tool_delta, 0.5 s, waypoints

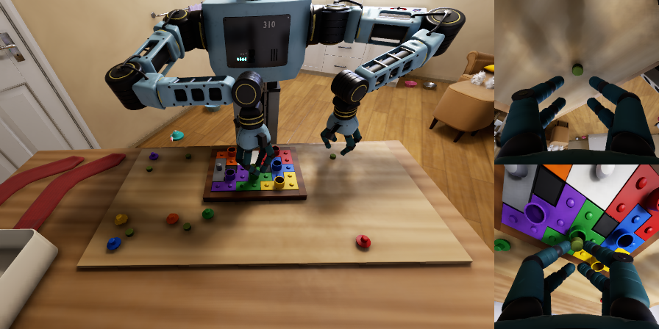R 9 432 461, 7 99 -12, 85 0 52, 14, tips 19 -15 131, 19 16 131, -19 9 129, -19 -10 128. L 284 461 591, 16 97 18, -73 -1 68, 35, tips 19 25 131, 19 -26 132, -19 -25 131, -19 25 131. Base. Camera 522, -3 67 74, 100 4 0

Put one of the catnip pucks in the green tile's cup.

R500502503500499499486t500506498i500491497m500500500r500500500 L501501504500500500499t500500500i500499500m500501500r500499500 B500500500
